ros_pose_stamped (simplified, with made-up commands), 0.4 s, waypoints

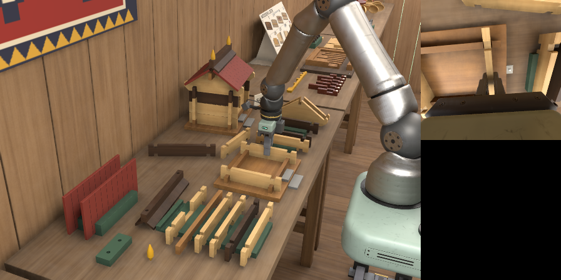R 439 -230 46, 0 0 -100, -1 -100 0, 11. Base. Camera 78 1155 787, 34 -83 -45, -92 -38 1
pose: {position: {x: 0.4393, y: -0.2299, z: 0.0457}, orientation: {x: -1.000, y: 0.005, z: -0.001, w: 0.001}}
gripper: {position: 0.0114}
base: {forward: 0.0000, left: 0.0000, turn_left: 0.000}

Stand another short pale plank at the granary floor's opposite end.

pose: {position: {x: 0.4393, y: -0.2300, z: 0.0457}, orientation: {x: -1.000, y: 0.005, z: 0.001, w: 0.003}}
gripper: {position: 0.0244}
